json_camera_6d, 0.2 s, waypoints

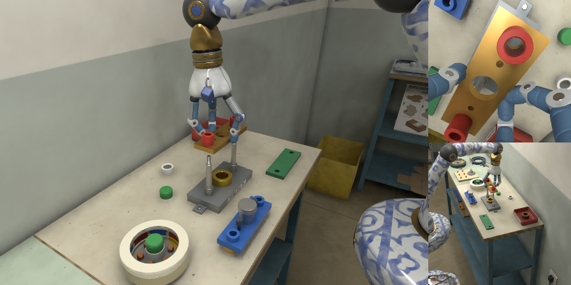R 2 -19 647, 9 90 43, -84 -16 51, 31, tips 0 -45 146, 5 11 139, -5 11 140. Base. Camera 431, 0 -88 -47
{"arm": {"position": [0.002, -0.019, 0.647], "rotation": [-0.528, 0.408, -0.745, -0.844, -0.157, 0.513], "gripper": 0.031, "thumb": [0.000, -0.045, 0.146], "index": [0.005, 0.011, 0.139], "middle": [-0.005, 0.011, 0.140]}, "base": [0.000, 0.000, 0.000]}

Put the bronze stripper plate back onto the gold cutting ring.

{"arm": {"position": [0.003, -0.014, 0.649], "rotation": [-0.517, 0.430, -0.740, -0.850, -0.157, 0.503], "gripper": 0.016, "thumb": [0.000, -0.004, 0.130], "index": [-0.018, -0.010, 0.116], "middle": [0.019, -0.012, 0.115]}, "base": [0.000, 0.000, 0.000]}
